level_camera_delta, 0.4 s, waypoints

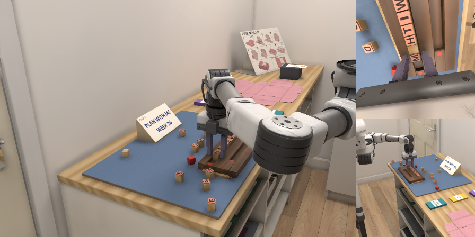R 106 450 874, 0 100 0, 87 0 -49, 31. Base. Camera 498, -1 36 93, 100 2 0

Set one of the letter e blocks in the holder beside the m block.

R500486501500500500500 B500500500
